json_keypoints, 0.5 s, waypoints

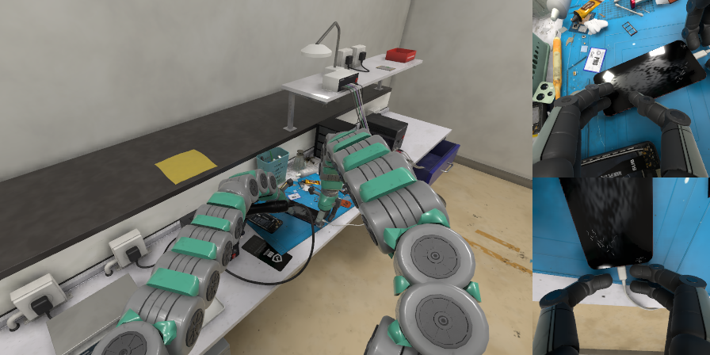R 623 -557 3, 0 0 -100, 44 -90 0, 21, tips 0 -20 130, 12 18 131, -12 18 131. L 736 -462 30, 23 -58 -78, -97 -15 -18, 23, tips 0 19 144, 12 -19 146, -12 -22 146. Camera 29 -37 748, 74 -35 -58, -42 -91 0
{"right": {"points": [622.8, -556.6, 123.4, 613.9, -538.6, 3.3, 632.0, -575.2, 3.4], "thumb": [0.0, -19.6, 129.9], "index": [11.5, 18.3, 130.7], "middle": [-11.5, 18.3, 130.7]}, "left": {"points": [708.0, -391.8, 123.6, 715.3, -465.1, 26.5, 756.7, -458.7, 34.1], "thumb": [0.0, 19.3, 143.8], "index": [11.5, -18.6, 146.0], "middle": [-11.5, -22.1, 145.9]}}

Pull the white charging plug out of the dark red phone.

{"right": {"points": [622.7, -556.7, 122.6, 616.0, -543.3, 2.6, 629.5, -570.6, 2.6], "thumb": [0.0, -14.6, 129.8], "index": [11.5, 13.3, 130.7], "middle": [-11.5, 13.2, 130.6]}, "left": {"points": [709.5, -390.2, 112.3, 714.7, -462.7, 14.1, 759.7, -455.7, 22.2], "thumb": [0.0, 22.0, 144.9], "index": [11.5, -21.2, 146.1], "middle": [-11.5, -20.9, 145.9]}}
